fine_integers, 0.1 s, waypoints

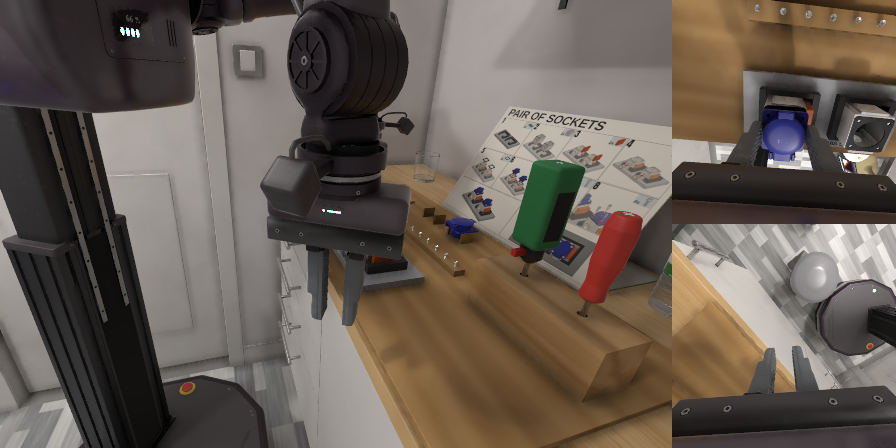R 467 -223 116, 1 0 -100, -100 5 -1, 19. L 434 144 95, -3 -2 -100, 50 -86 0, 50. Base. Camera 512 -476 317, -17 90 -41, 98 21 5
46709,-22306,11619,-21605,22762,-107,1870,43405,14389,9478,30213,8166,-601,5026,0,0,0

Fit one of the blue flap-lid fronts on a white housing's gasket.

46669,-22312,11571,-21531,22897,37,1870,43108,14318,8271,30312,8188,101,4686,-7,1,1
